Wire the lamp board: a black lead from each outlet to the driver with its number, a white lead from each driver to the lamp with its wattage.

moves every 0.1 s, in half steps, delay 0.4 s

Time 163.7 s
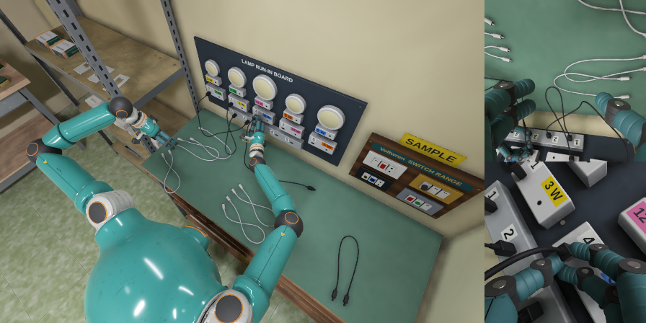C556 R498705450499492600554416494000t500491645i512512646m488499642e523695323 L410689411536593511434517573060t500539646i512462646m488462647e323652375

R500500496t500515493i500486495m500497498
R498500496t500505498i500494498m500499499
Rt500499500i500500499m500501500
R500500498t500498500i500501499m500502500
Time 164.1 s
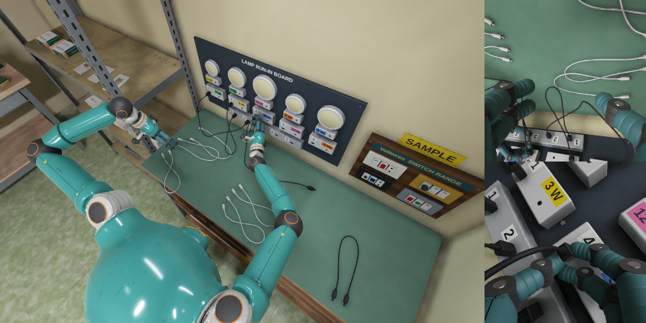C556 R497705450499492600554416494000t500492644i512513646m488499642e523695323 L410689411536593511434517573060t500539646i512462646m488462647e323652375

Rt500497499i500502499m500503500
Rt500496499i500503499m500504500
Rt500493500i500505500m500512503
Rt500494501m500513504
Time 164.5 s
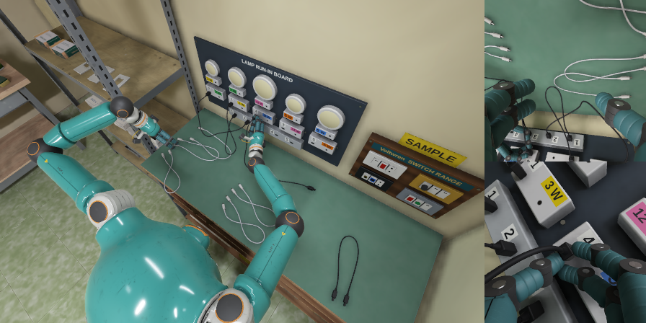C556 R497705449500492600554416493001t500489645i512515647m488500642e524695323 L411689411536593511434517573060t500539646i512462646m488462647e323652375

Rt500494502i500504501m500514504
R499500492t500495501m500510502
R499500482i500501500m500507501e519492491
R500500472
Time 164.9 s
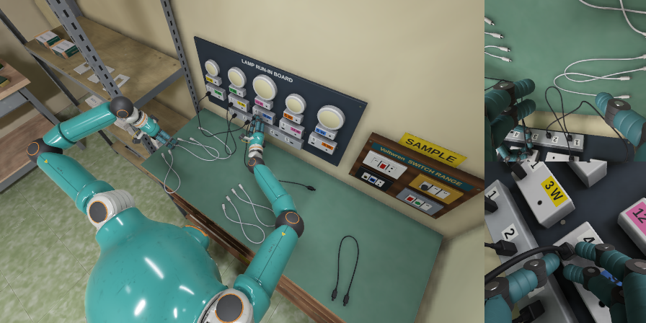C556 R497705449500492600554416493014t500483644i512519646m488510644e524695322 L411689411536593511434517573060t500539646i512462646m488462647e323652375

R498494466t500499500
R495486454
R492476443
R488464435
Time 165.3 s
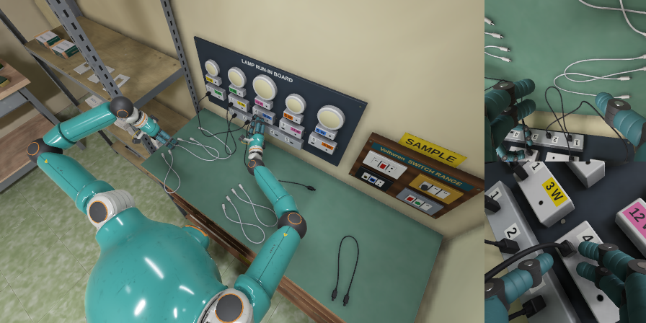C556 R497705446501492600554416493025t500479645i512521646m488520646e527694320 L411689411536593511434517573060t500539646i512462646m488462647e323652375

R487450433m500501500
R484442439
R484438447
R485444459
